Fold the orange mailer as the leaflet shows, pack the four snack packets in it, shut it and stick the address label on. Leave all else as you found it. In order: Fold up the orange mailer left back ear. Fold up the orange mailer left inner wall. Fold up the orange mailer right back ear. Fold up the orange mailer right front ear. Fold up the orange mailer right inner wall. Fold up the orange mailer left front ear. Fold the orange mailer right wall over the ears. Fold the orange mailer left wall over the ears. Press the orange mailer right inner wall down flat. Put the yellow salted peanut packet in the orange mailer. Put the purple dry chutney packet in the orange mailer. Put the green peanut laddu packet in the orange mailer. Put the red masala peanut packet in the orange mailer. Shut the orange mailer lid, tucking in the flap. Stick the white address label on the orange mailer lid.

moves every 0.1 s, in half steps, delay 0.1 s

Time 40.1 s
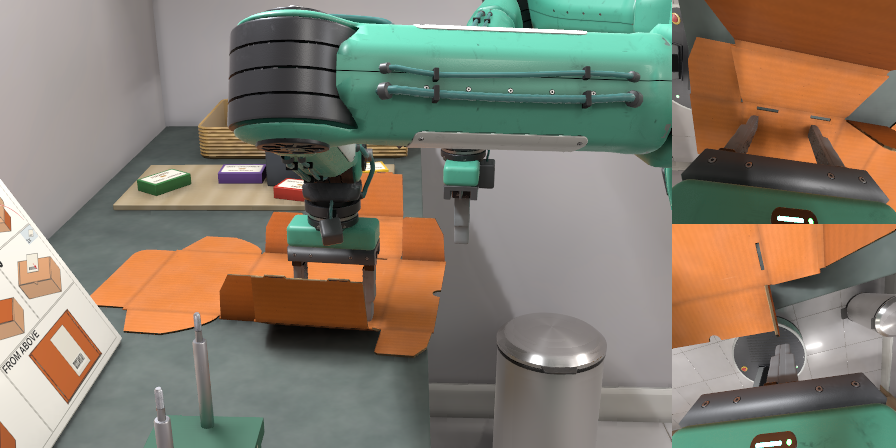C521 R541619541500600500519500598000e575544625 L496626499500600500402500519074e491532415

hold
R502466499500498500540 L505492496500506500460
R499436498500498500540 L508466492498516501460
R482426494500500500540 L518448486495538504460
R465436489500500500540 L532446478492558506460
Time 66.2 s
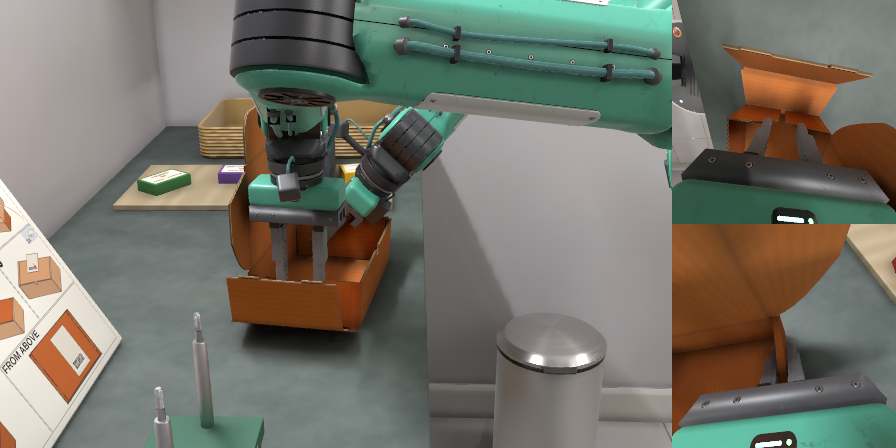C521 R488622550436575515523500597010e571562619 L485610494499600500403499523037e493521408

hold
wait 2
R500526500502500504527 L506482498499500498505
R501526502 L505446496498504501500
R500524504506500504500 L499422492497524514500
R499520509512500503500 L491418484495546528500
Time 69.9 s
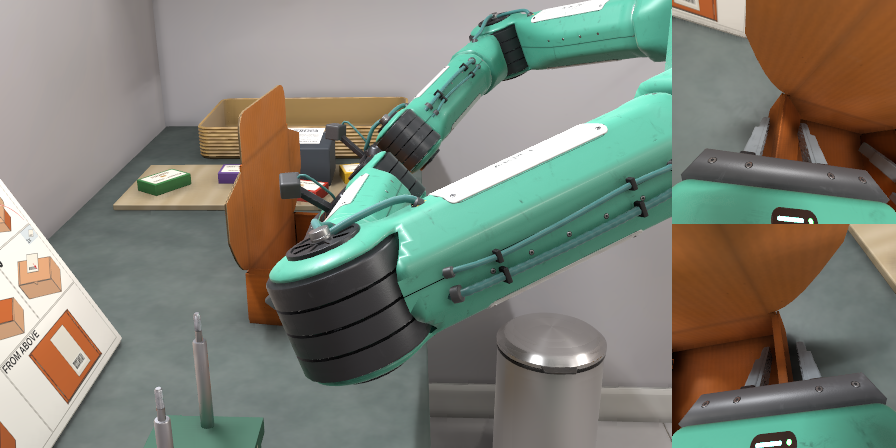C521 R488622550437576514523500597036e570561619 L477618499437572529522481596042e500568392

L499534503476500504500
L500532504478500505500
hold
L496510502
L495494493
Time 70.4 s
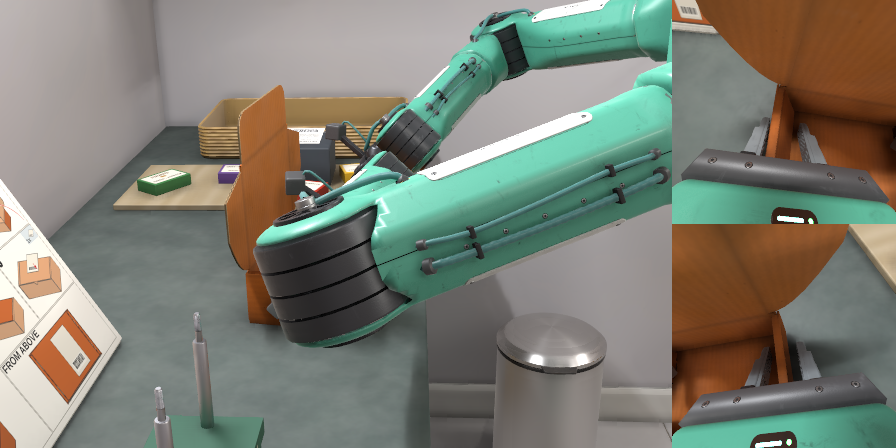C521 R488622550437576514523500597036e570561619 L477621499437576516524500597041e497565400

L492486486
L491486480
L494492481
hold
hold
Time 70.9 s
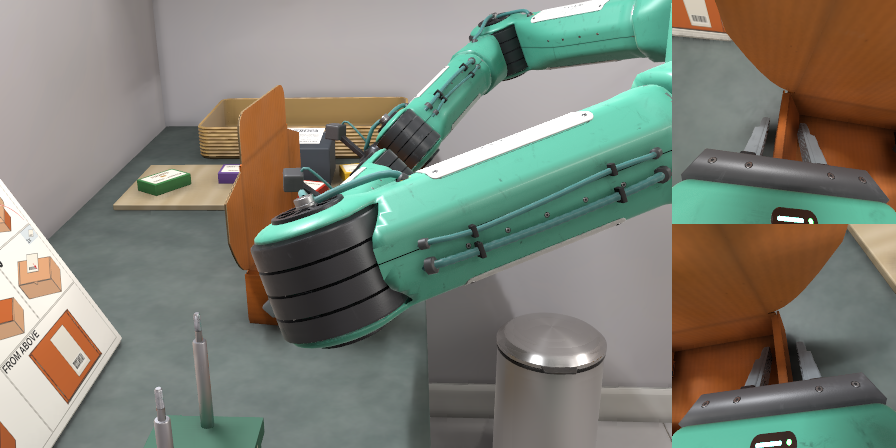C521 R488622550437576514523500597036e570561619 L476619496435574516523500597042e498564396

L500498500
hold
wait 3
L499500498
hold
hold
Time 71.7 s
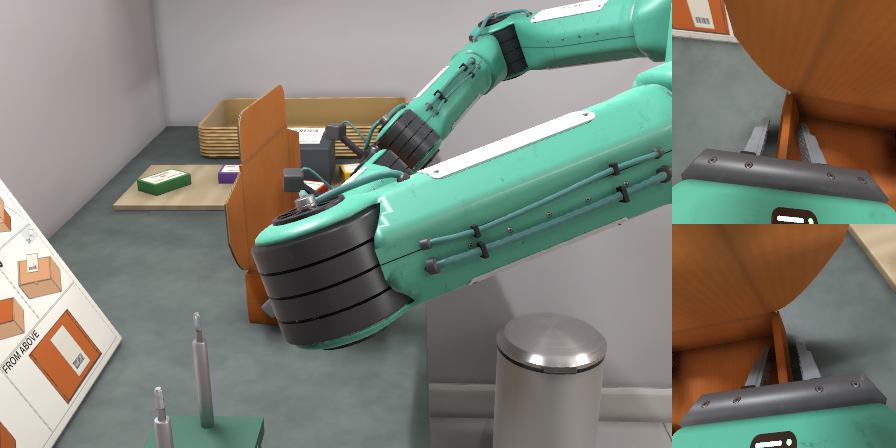C521 R488622550437576514523500597036e570561619 L476619496435574516523500597042e498564396

hold
L500500500500500500467
hold
hold
L500498500
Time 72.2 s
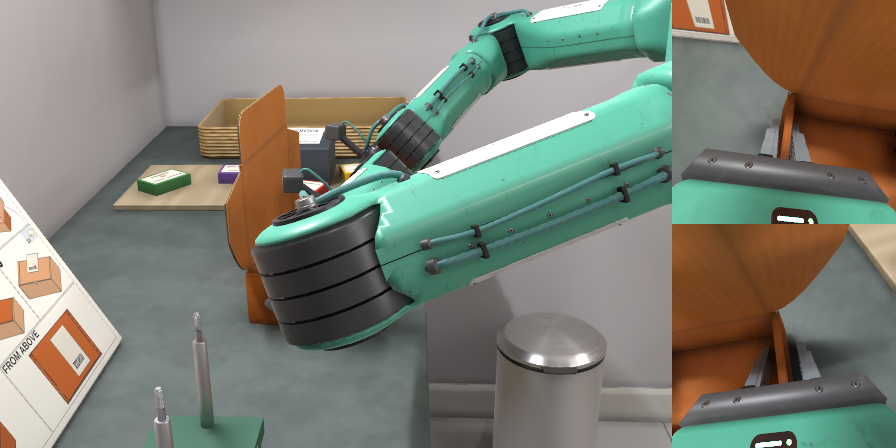C521 R488622550437576514523500597036e570561619 L476619496435574516523499597009e498564396

L500498500500500500497
hold
L500502500500500500500
L500508500
L500514500
L500522500
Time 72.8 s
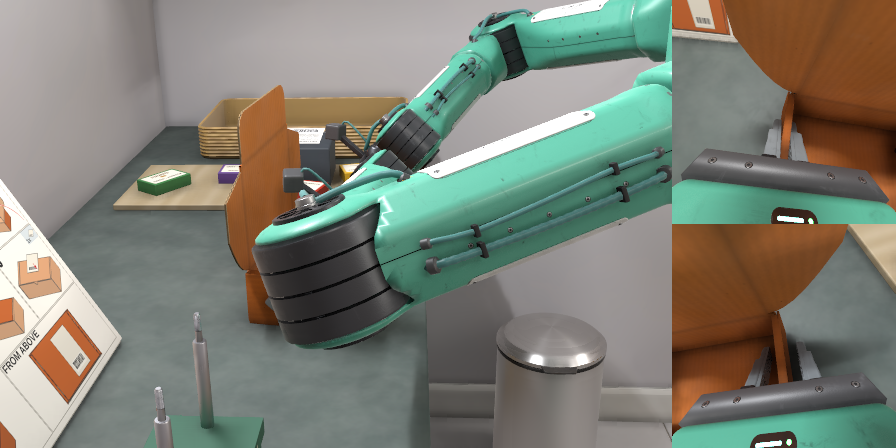C521 R488622550437576514523500597036e570561619 L476619496435574515523500597008e498564397

L500528500
L500534500
L500536500
L500532500500500500507
hold
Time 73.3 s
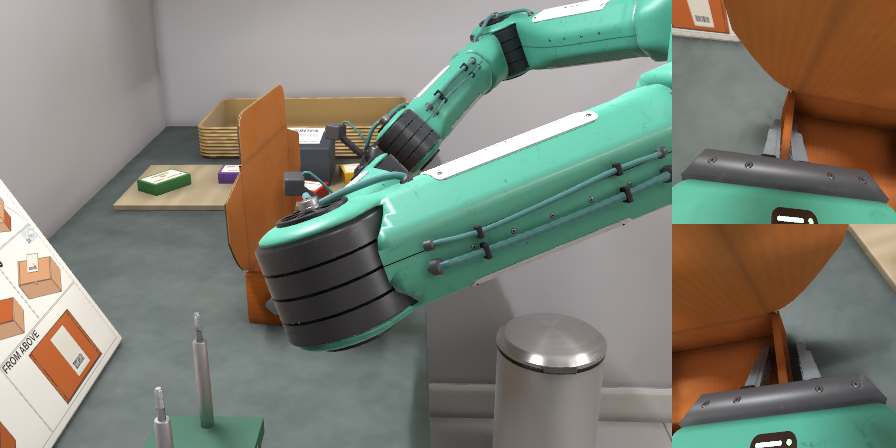C521 R488622550437576514523500597036e570561619 L476621496434574515523500597009e498565397

L499528498500500500500
hold
hold
hold
R500508504502502506472 L500524500501500502527
R500500504 L499522498499500503500
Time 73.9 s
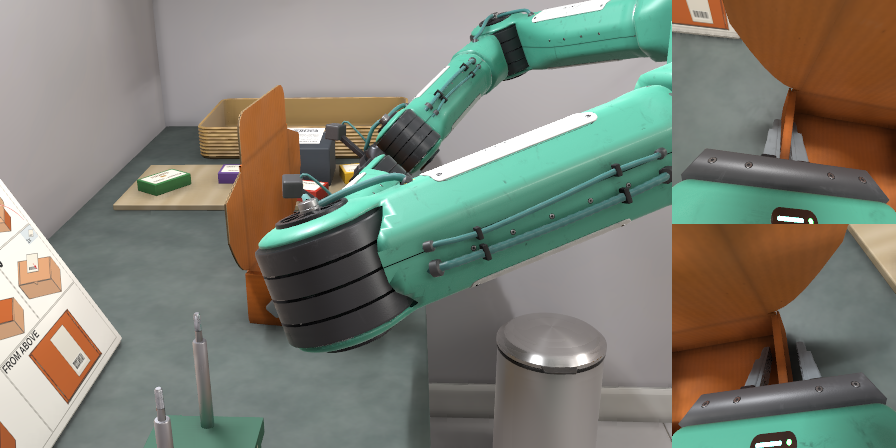C521 R488622550437577515523500597031e570561619 L476621496436575515522500597013e498565397

R499500503501500508500 L498520496495500504500
R499500503 L497516493489500509500
L495516489479500511500
L495516487473500514500
R499502503500500504500 L495516489481500510500
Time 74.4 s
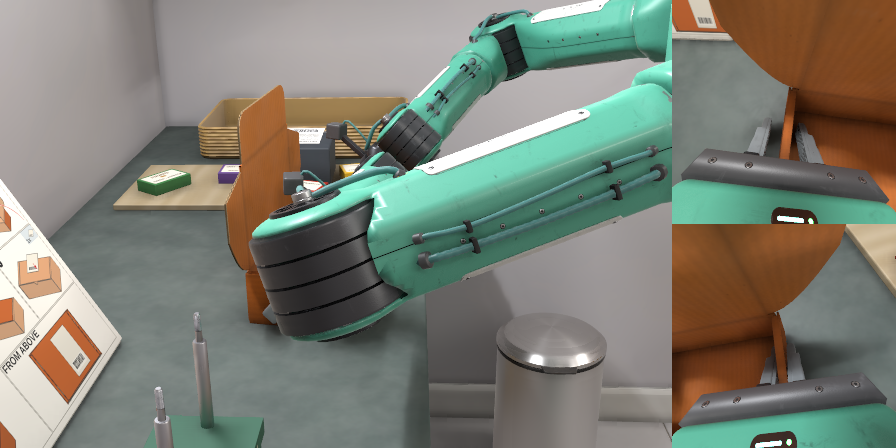C521 R488622550436576515523500597010e570561619 L476621494434575505523513596036e496563401

L496514495494500507500
L498498505517500504500
L502476510532500499500
L515446504526500500500
L529422496511500500500
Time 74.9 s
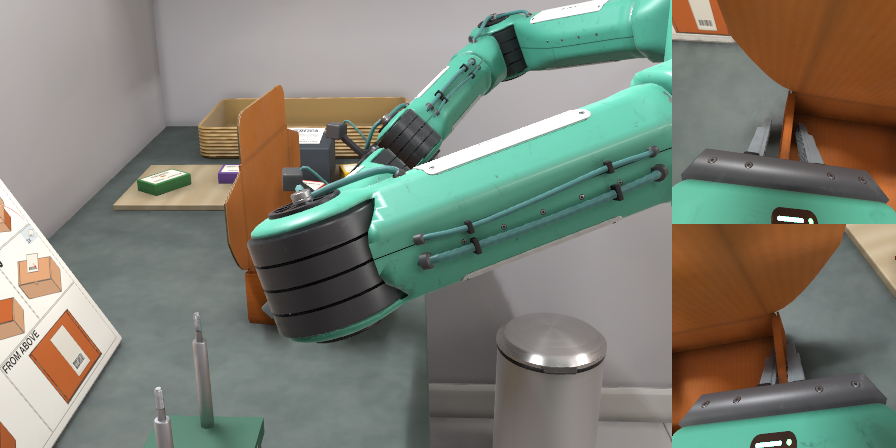C521 R488622550436576515523500597009e571561619 L477616495435575514523501597036e497562396

L538414488501500491500
R505502507 L535418476495498478500
R523502529502506504500 L532424463491498465500
R544502553502512504500e545500533 L530428453490500456500
R548502558502514504500e547498534 L529430446490500452500
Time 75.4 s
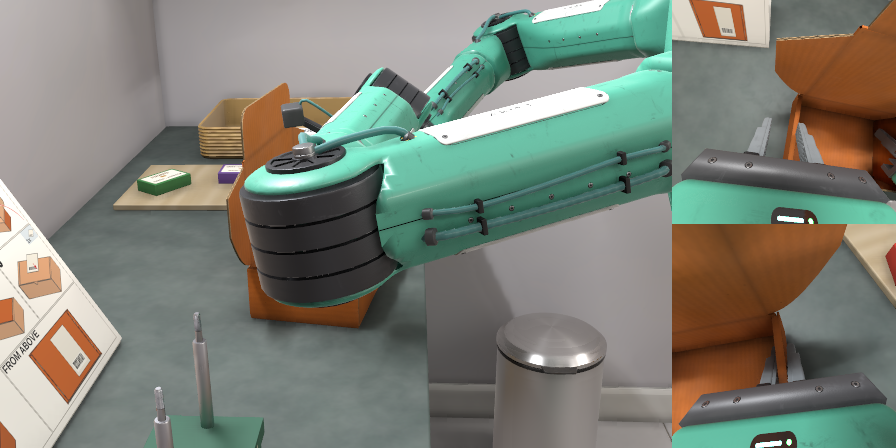C521 R492622555437575518528500596009e575561622 L485596488454588511523500597036e497550390

R539502546501510502500e540498527 L528430443490500450500
R523504523e524502516 L526434443488500451500
R508504509501502502500e509502505 L523436442489500453500
R503504501 L521448452492500460500
L516460465494500470500
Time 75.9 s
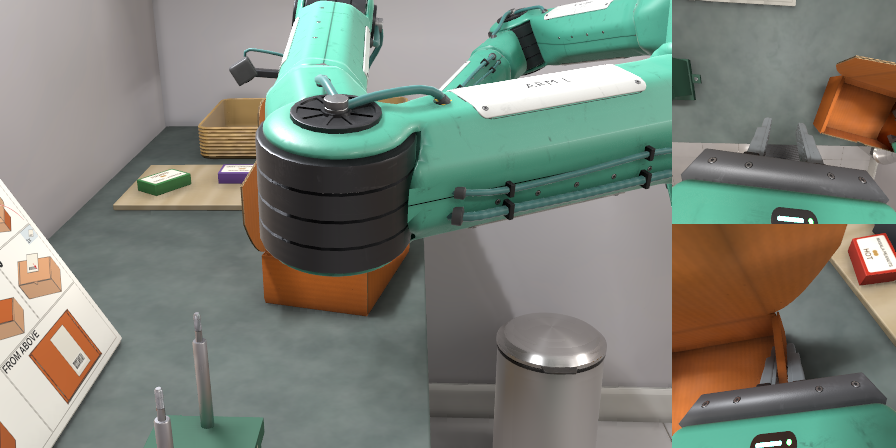C521 R497622561438576521532500595009e580560626 L491580475489599503523500597036e500542382

L510478483496500484500
L504492494498500494500
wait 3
L503498501
hold
L505498502
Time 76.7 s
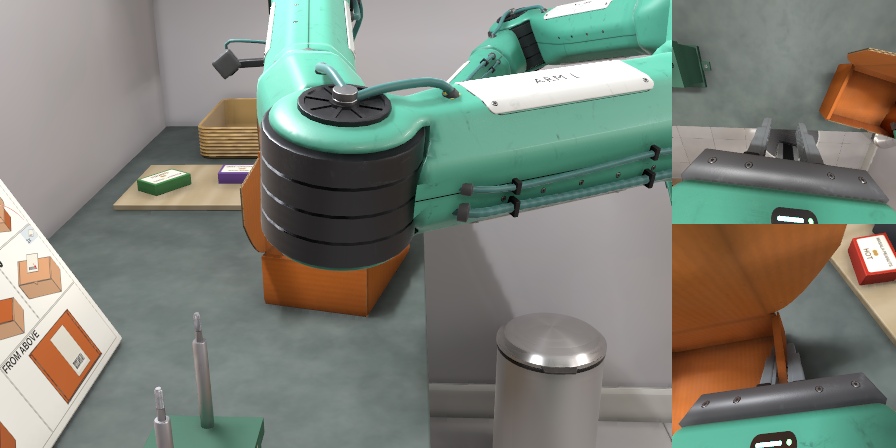C521 R497622561438576521532500595009e580560626 L492576471500600500523500597036e500540380

hold
hold
hold
B500497502
B502490509
R503502501500500504500 B505478520
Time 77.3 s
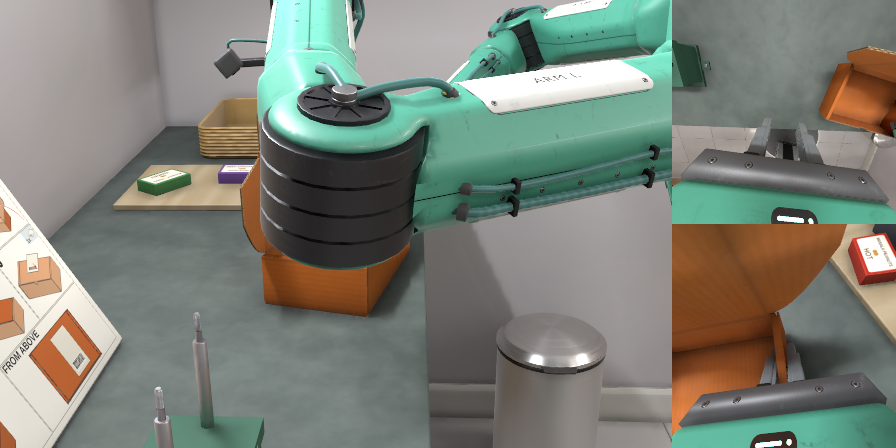C521 R497622561438576521532500595009e579560627 L493576471500600500523500597036e502540380

B508467531
B510456541
B512448548
B513441554
B515438559
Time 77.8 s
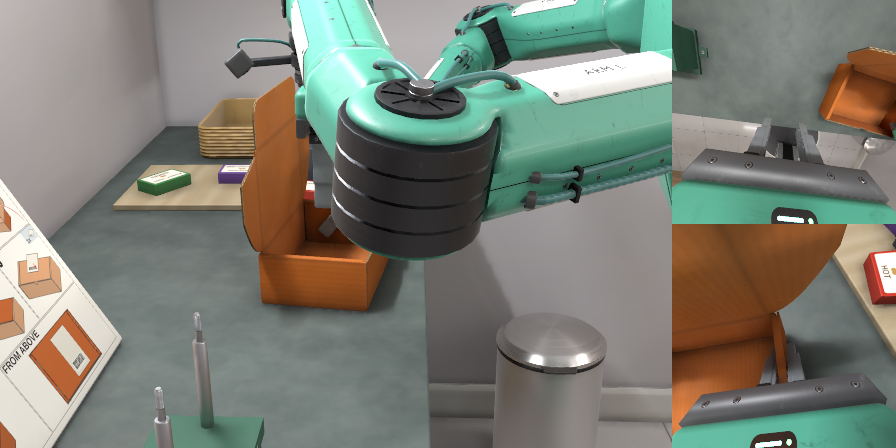C521 R488622564436576512519500598009e559560642 L496576475499600500509500600036e519540387

B516435562
B516435562
B516435561
B515439557
B513446550
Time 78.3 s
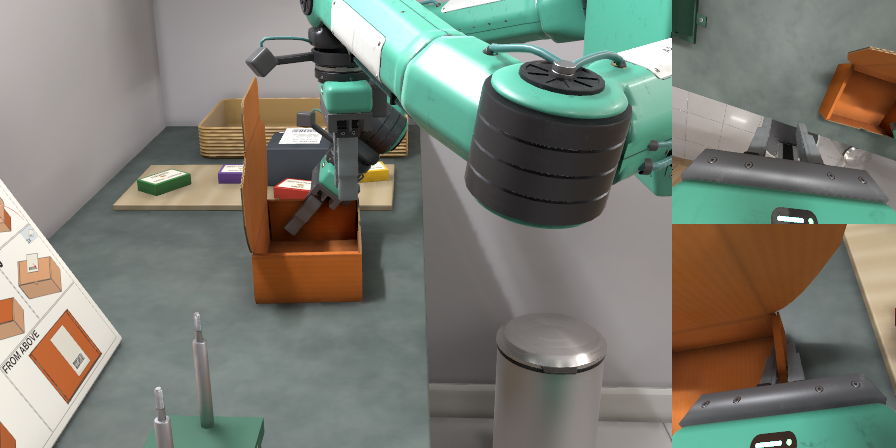C521 R475622566434576499499500600009e531560655 L501576480499600500489500599036e539540397

B511453544
B508462536
B506473525
B503485514
hold
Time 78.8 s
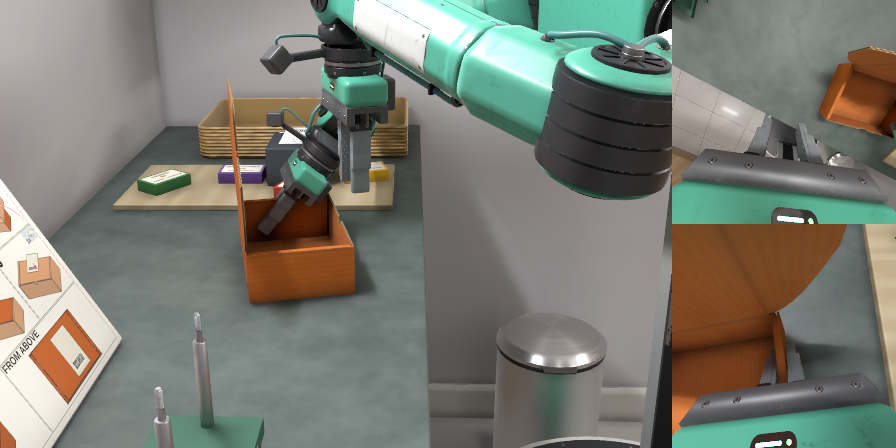C521 R464622567435576489484501599009e506560663 L503576486499600500474500597036e553540408

hold
hold
hold
hold
hold
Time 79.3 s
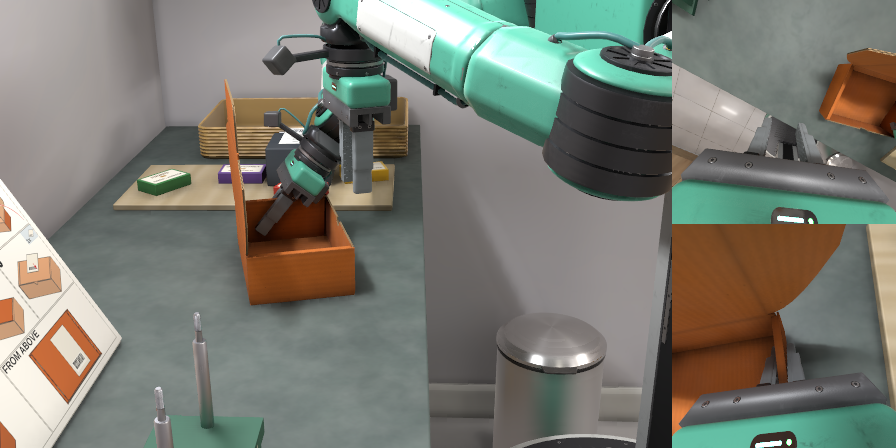C521 R464622566435575489483500599009e506560663 L503576485499600500474500596036e554540408

hold
R502498499500500500540
R503498501500500500540
R500498500499500503540
R503500501499500503524
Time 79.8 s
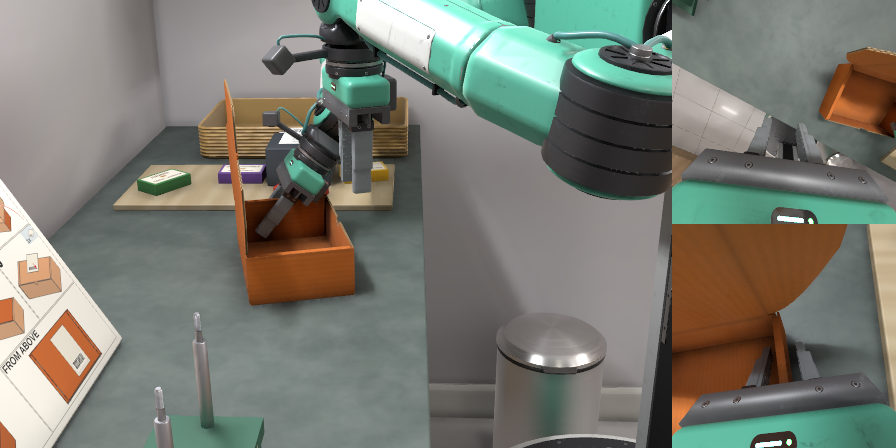C521 R464622566436576489483500599045e506560662 L503576485499600500474500596036e554540408

R503500501
hold
R503496503
R520458507
R540412513500500500500e502460521
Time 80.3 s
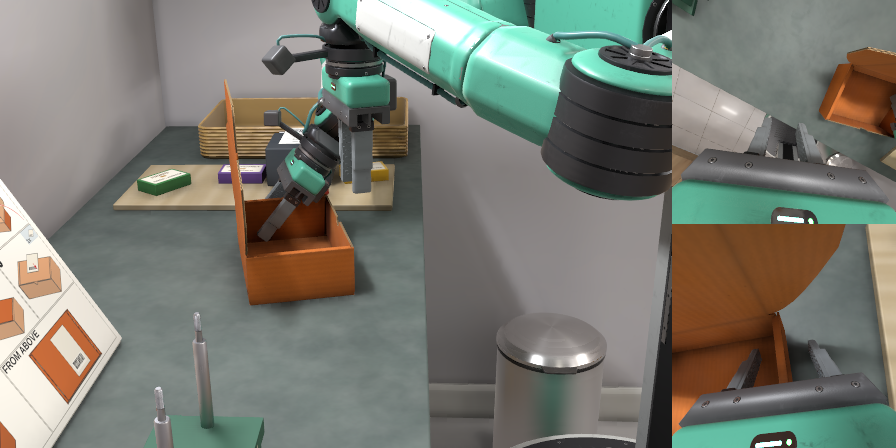C521 R465619567436576489483500599069e507559664 L503576485500600500474500596036e554540408

R549392533502500495500e511444537
R547400558503500488500e527434558
R535420587504500479500
R527438608505500472500
R522456619506498469500
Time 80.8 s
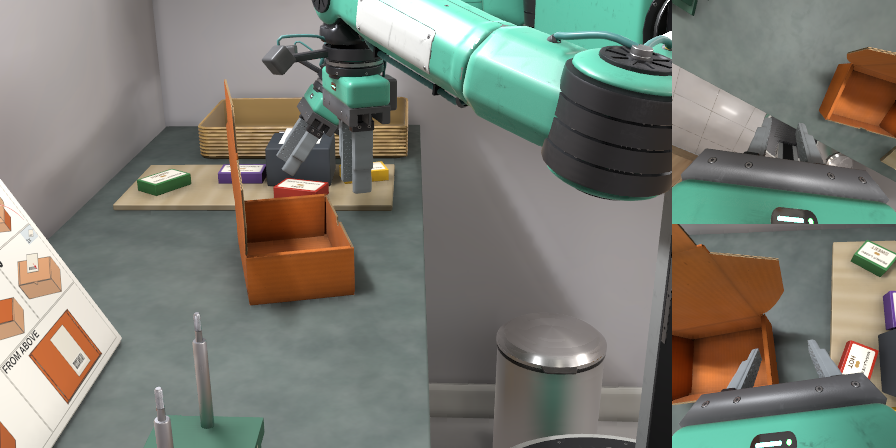C521 R476596583447584491483500599069e517544680 L503576485499600500474500596036e554540408

R527466619506498469500
R540478620507500466500
R555488614507500466500
R568498608507500466500
R580508601507500466500
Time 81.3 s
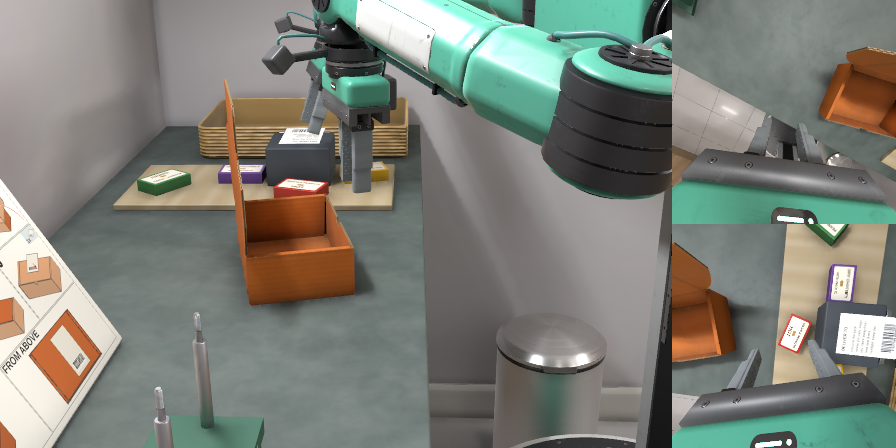C521 R488591613473596495482500598069e542539700 L503576485499600500474500596036e554540408

R585514597507500466500
R584514595508500468500
R570510579506498473500
R553508558504498479500
R531504532503500488500
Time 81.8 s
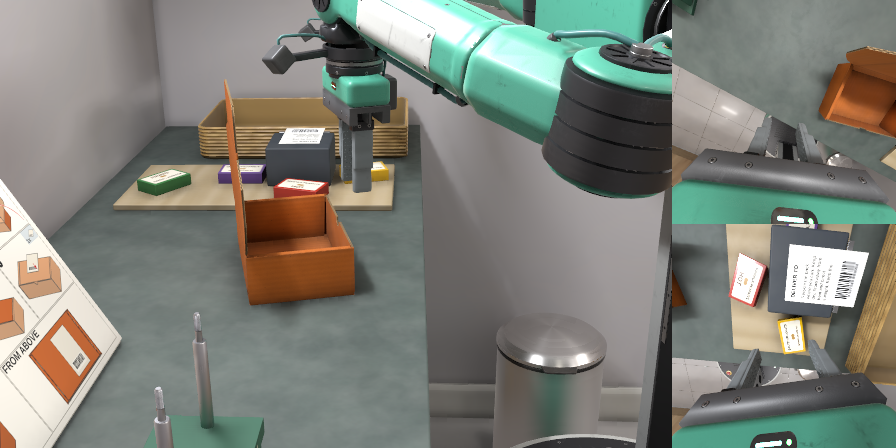C521 R507595634498600499481501598069e564539709 L503576485499600500474500596036e554540408

hold
hold
hold
hold
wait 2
R504498498
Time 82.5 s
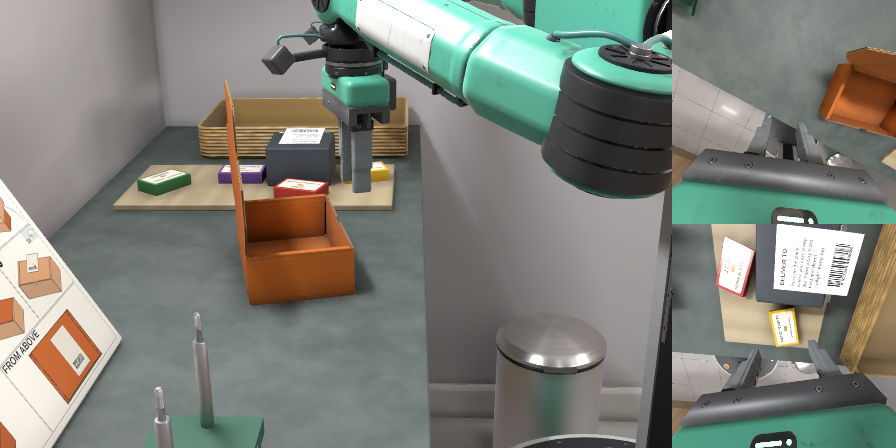C521 R509595636500600500481500598069e565539709 L503576485499600500474500596036e553540408

hold
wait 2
R501530502e496518500 Le496510502
R499560503500502500500
R497574503
R498572501500502500500
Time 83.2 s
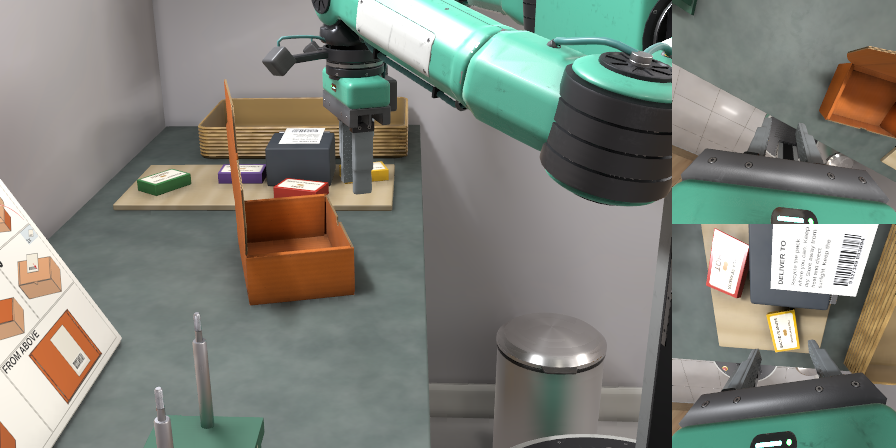C521 R508605636500600500482500598069e565542709 L503576485499600500474500596036e553541409

R502574499500502500500
R502570499
R502556499
R502538499
R502518499
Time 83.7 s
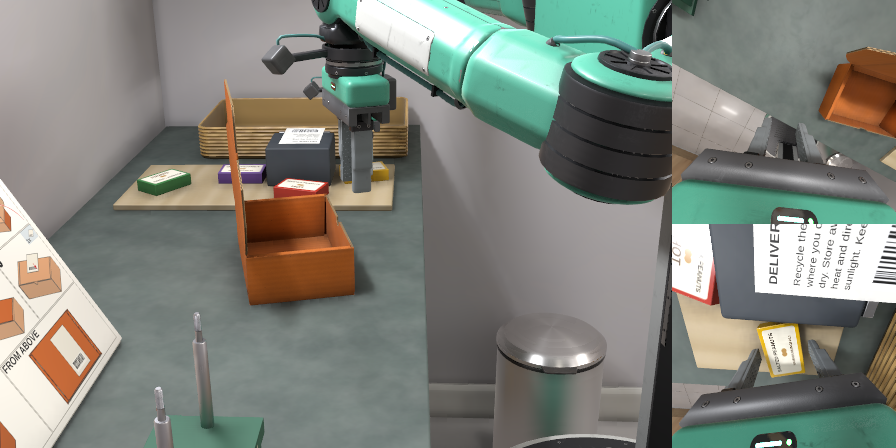C521 R508621637500600500483500599069e562543709 L503576485499600500474500596036e553541409

hold
hold
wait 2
R502498499500500500483
hold
hold
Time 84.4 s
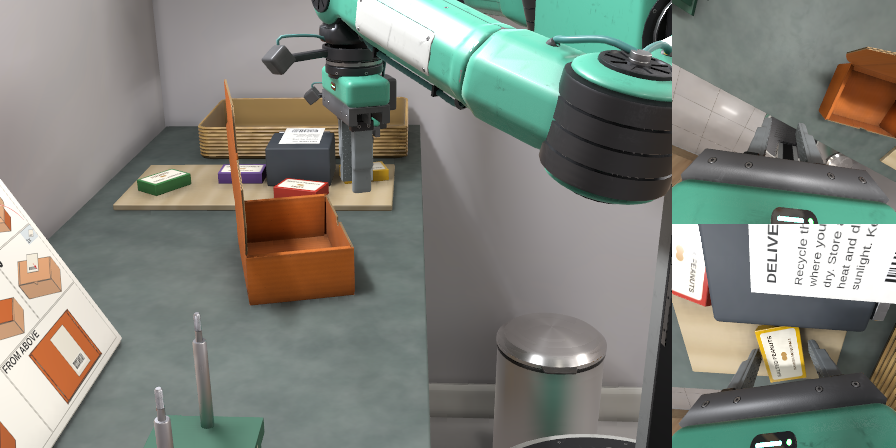C521 R508623637500600500483500599068e562544708 L503576485499600500474500596036e553541409

hold
R502488499
R502446499
R501398497
R500372489
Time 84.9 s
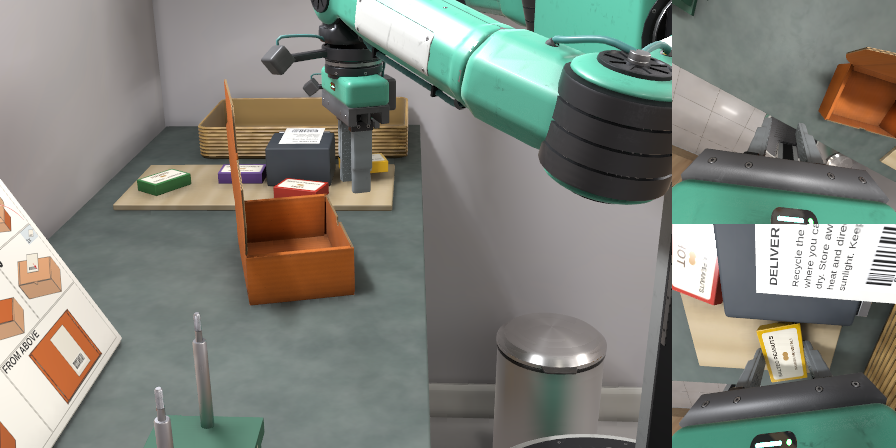C521 R508612636500600500483500599054e564542709 L503576485500600500474500596036e553541409

R497378473
R488412436
R480448402e383498454
R474478378e359496434
R472492373
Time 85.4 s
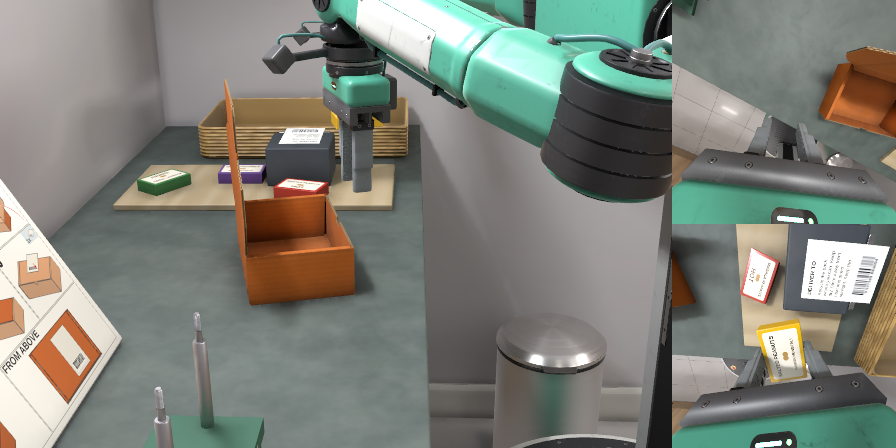C521 R503592618500600500483500599054e544541701 L503576485499600500474500596036e553541409

R474500374
R476498373
R476500373e388504391
R474500372e399502385
R473500375e411500383 Le497498499
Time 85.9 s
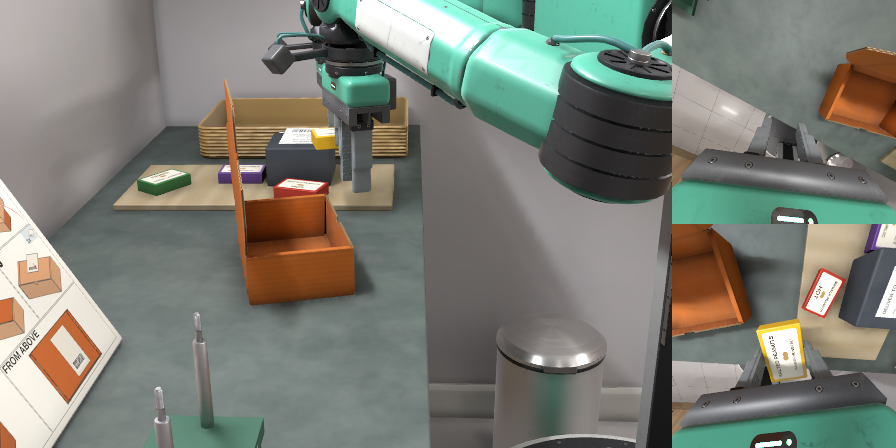C521 R496593588501600500483500599054e518542681 L503576485499600500474500596036e553541409

R473500375e423498381
R473500375
R472498373
R473500375
R473506377
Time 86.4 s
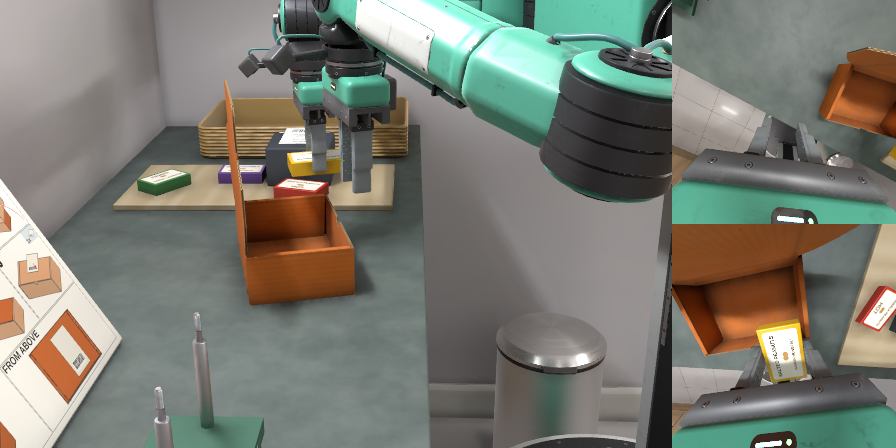C521 R487593552501600500483500599054e495542644 L503576485499600500474500596036e553540408

R476530388
R480560406e484530402
R487594445e495544441
R494612481
R498604501
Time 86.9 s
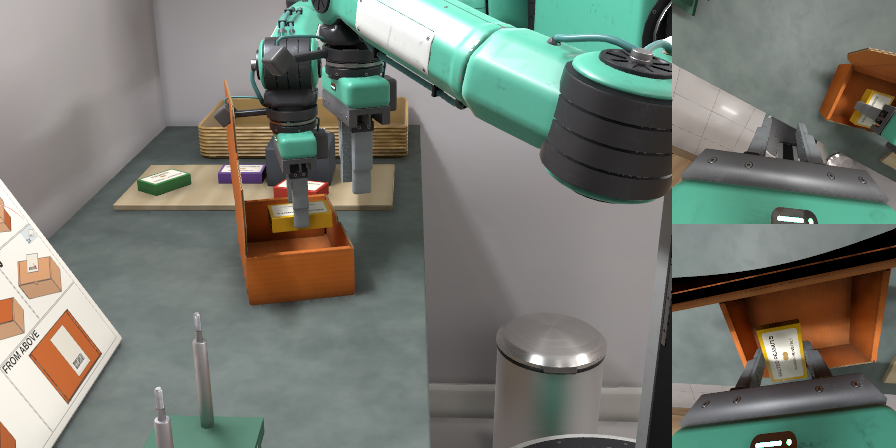C521 R482611531500600500483500599054e491551624 L503576485499600500474500596036e553540408

R500576504
R502550504
R502532504
R502516504
hold
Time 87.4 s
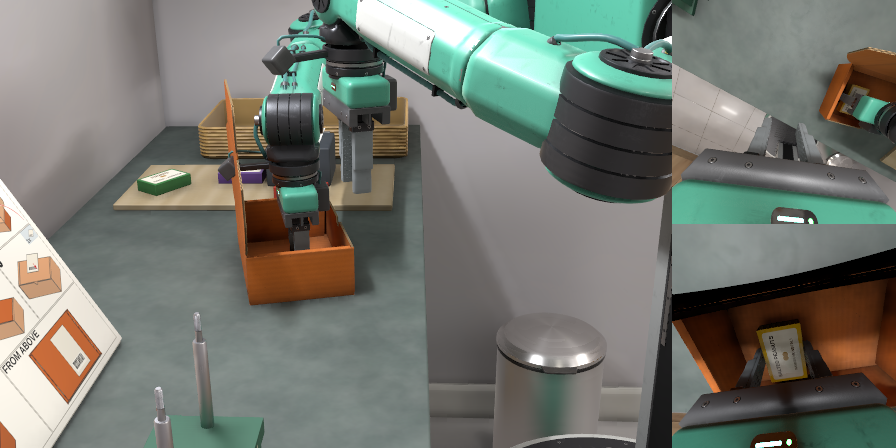C521 R482624532500600500483500599054e492558623 L503576485499600500474500596036e554540408

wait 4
R501498502
hold
R502498504
hold
R501498502
hold
R501498502500500500516
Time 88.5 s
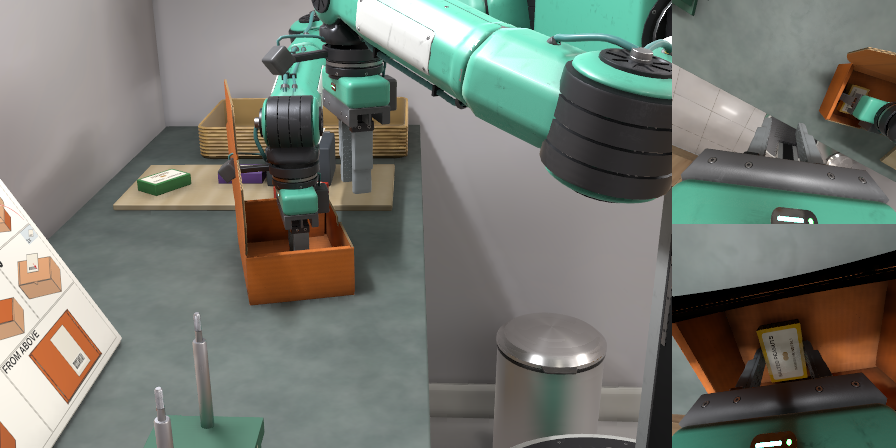C521 R482625532500600500483500599054e492558624 L503576485499600500474500596036e553540408

hold
hold
hold
R503470501
R503422501e494456501
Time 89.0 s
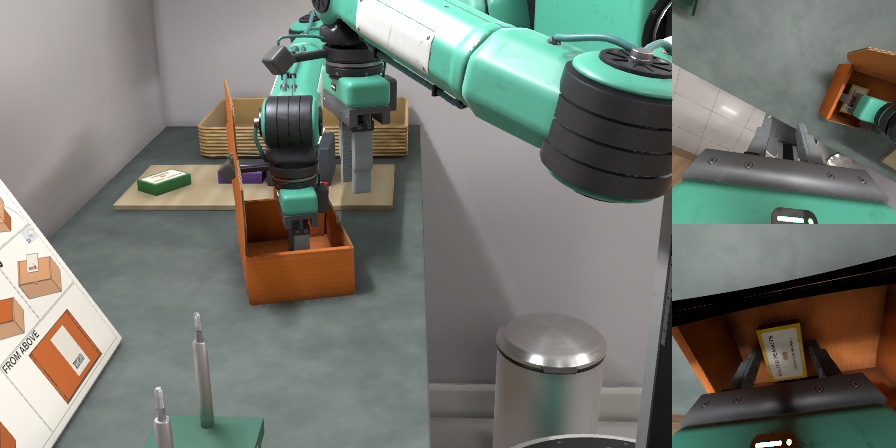C521 R482624532500600500483500599070e492558624 L503576485499600500474500596036e553540408

R500384504e492436508
R498370512e494432507
R494392537 Le496506502
R484420574
R476456606
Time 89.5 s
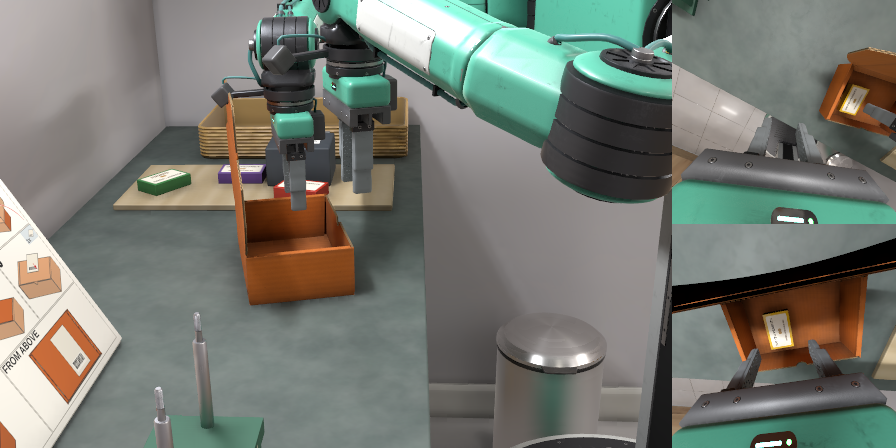C521 R481597537500600500483500599070e491544628 L503576484499600500474500596036e553540408

R471478621
R472494623e533492608
R473498625502502499500
R472496623502508499500
R472496623500512500500
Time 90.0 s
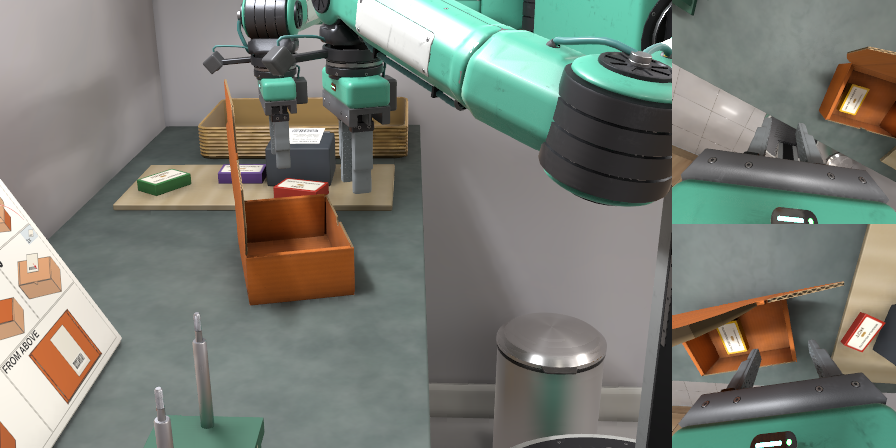C521 R473593571500600500485500599070e502542660 L503576485499600500474500596036e553541408

R470498624500514500500
R470496624501516502500e553494579
R469498622503516501500
R466500619502516499500
R458504616500516500500
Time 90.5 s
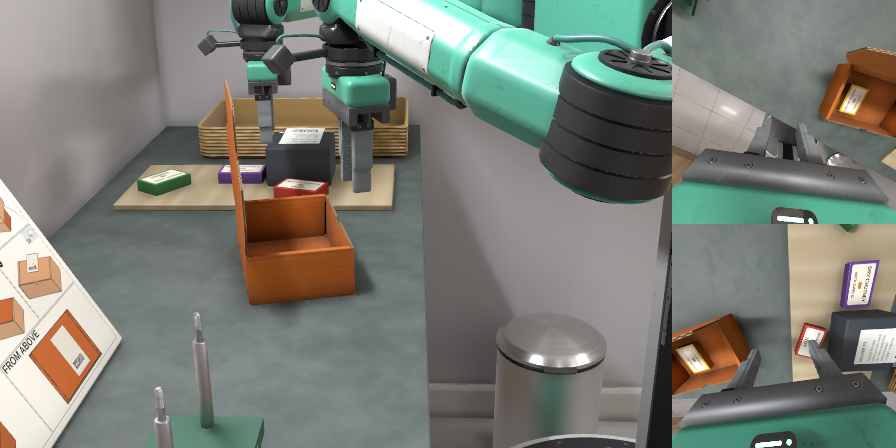C521 R466592601500600500498500600070e514541678 L503576485499600500474500596036e553540408

R451506614500516500500
R448510612501516502500e534498533
R447512610501516502500
R450510597501514502500
R463508577502510499500
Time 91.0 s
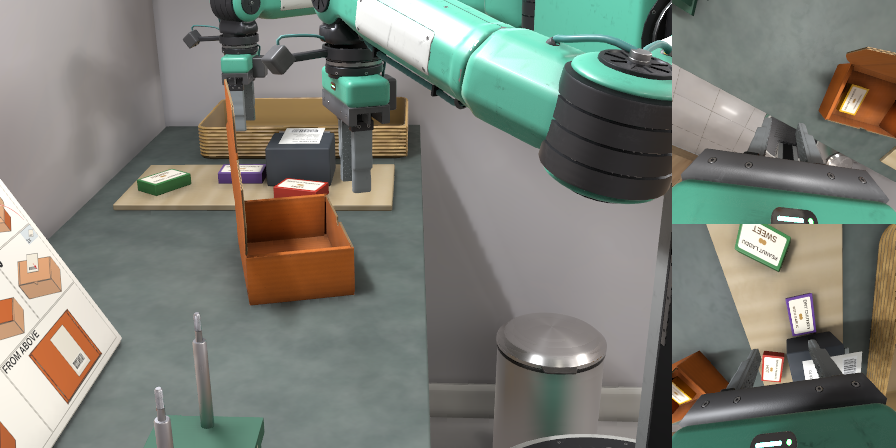C521 R452595633500600499513501599070e527542690 L503576485499600500474500596036e553541408

R477504547502506499500
R491500519
R501496502501502502500
R504496498
hold
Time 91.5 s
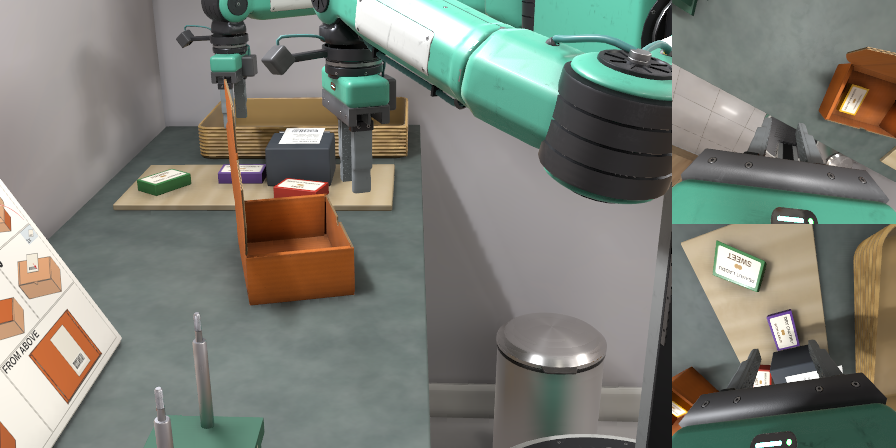C521 R449596640500600500517500599070e527543690 L503576485499600500474500596036e553541408

hold
hold
R502498495
hold
hold
hold
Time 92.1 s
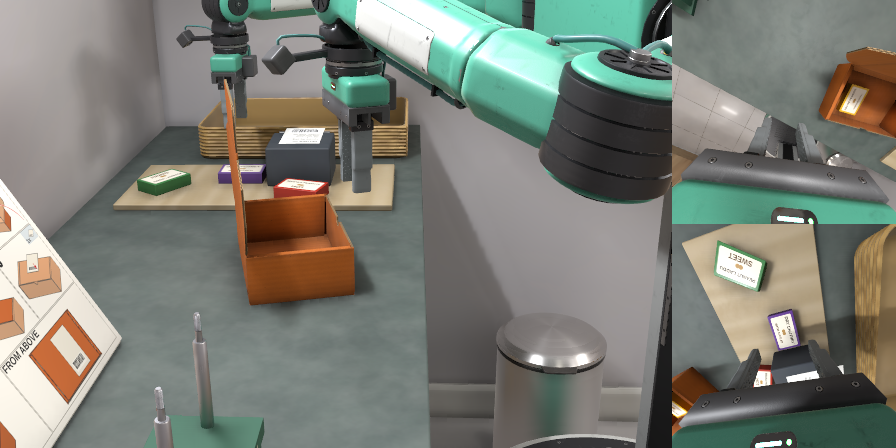C521 R449596639500600500517500599070e527543690 L503576485499600500474500596036e553540408

R506542499500492500500
R509586501500486500500
R507608501500486500500e498530496
R504602500e495522493
R504576498e492522491
